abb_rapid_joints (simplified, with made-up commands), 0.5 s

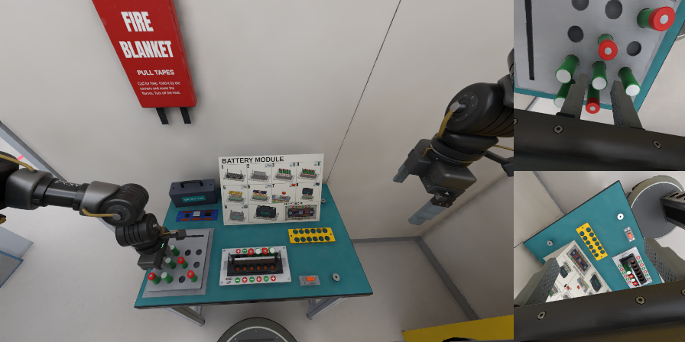R joints 145 53 -126 135 -76 29 -89, 374 -355 375, 0 0 -100, -96 28 0, 110. L joints 88 43 -126 126 -59 -22 79, 365 294 67, 0 0 -100, -100 -2 0, 32. Torso joints 849. Base. Head -2 45. Camera 132 -3 708, 71 -2 -70, -3 -100 0
T_ROB_R: MoveAbsJ [144.8,53.4,-126.1,134.8,-76.0,28.7,-89.1], v10, fine, tool0;
T_ROB_R: g_MoveTo 110.0;
T_ROB_L: MoveAbsJ [88.4,42.8,-125.7,126.0,-59.4,-21.5,78.6], v10, fine, tool0;
T_ROB_L: g_MoveTo 31.6;
Set_torso [848.6];
Set_base [0.0,0.0,0.0];
Set_head [-1.7,44.8];

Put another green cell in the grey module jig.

T_ROB_R: MoveAbsJ [144.7,53.4,-126.1,134.8,-75.9,28.6,-89.1], v10, fine, tool0;
T_ROB_L: MoveAbsJ [85.4,43.1,-124.0,124.2,-59.6,-22.7,76.9], v30, fine, tool0;
Set_base [0.1,0.0,0.0];
